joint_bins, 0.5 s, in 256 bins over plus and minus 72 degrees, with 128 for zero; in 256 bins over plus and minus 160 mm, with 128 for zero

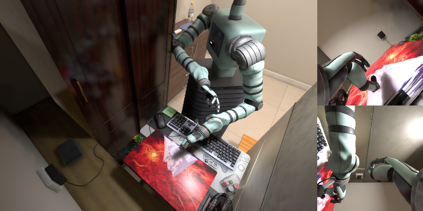R joints 69 -12 -83 87 4 -25 22, 206 371 268, 43 73 -52, -61 67 43, 0, tips 27 65 80, 24 92 102, 4 34 54. L joints -26 10 21 117 0 -27 38, 326 491 111, 52 27 -81, -67 -46 -59, 19, tips 14 -18 90, 14 -61 91, 5 -37 62. Torso joints 306. Camera 495 842 836, -8 -67 -74, -100 9 2

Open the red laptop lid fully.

142 129 134 137 141 116 130 0 128 128 128 128 128 128 128 128 128 126 133 131 144 138 114 133 60 128 128 128 128 128 128 128 128 128 95
